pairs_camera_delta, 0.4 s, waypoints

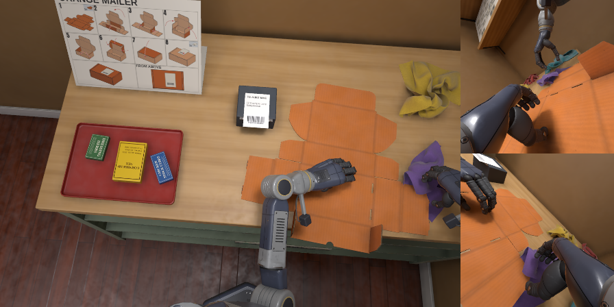R 562 104 1029, -4 28 96, -20 -94 27, 52, tips 15 13 124, 21 80 125, 4 80 125, -12 81 122, -28 83 109. L 323 85 1088, 50 15 85, -81 41 41, 50, tips 14 -16 124, 21 -80 125, 4 -81 125, -12 -81 122, -27 -83 110. Base. Camera 1941, 1 -35 -94

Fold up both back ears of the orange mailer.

R: position x=+47 y=-20 z=+37 rotation rx=-1.1 ry=+2.1 rz=+2.1 grip=+1 thumb thumb_x=+0 thumb_y=+0 thumb_z=+0 index index_x=+0 index_y=+0 index_z=+0 middle middle_x=+0 middle_y=+0 middle_z=+0 ring ring_x=+0 ring_y=+0 ring_z=+0 | L: position x=+1 y=+2 z=+7 rotation rx=-0.2 ry=-0.1 rz=+0.2 grip=+4 thumb thumb_x=+1 thumb_y=+4 thumb_z=+1 index index_x=+0 index_y=+0 index_z=+0 middle middle_x=+0 middle_y=-1 middle_z=+0 | base forward=+0 left=+0 turn_left=+0.0
